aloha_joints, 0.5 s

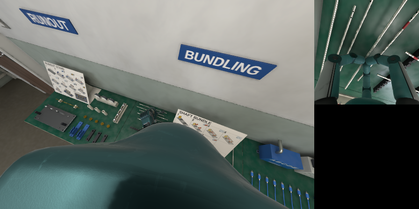R joints -33 -3 93 -27 -59 -134, 385 144 812, 0 1 -100, -99 10 0, 3, tips 0 -14 137, 6 4 138, -7 4 137. Torso joints 787. Base. Camera 92 17 1664, 46 13 -88, 27 -96 0
[-0.569, -0.057, 1.621, -0.479, -1.031, -2.333, 0.02, 0.000, -0.014, 0.137, 0.006, 0.004, 0.138, -0.007, 0.004, 0.137, 0.787, 0.000, 0.000, 0.000]

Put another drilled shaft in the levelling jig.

[-0.667, -0.084, 1.911, -0.532, -1.400, -2.234, 0.00, 0.000, -0.005, 0.131, -0.005, -0.003, 0.128, 0.003, -0.002, 0.129, 0.787, 0.000, 0.000, 0.000]
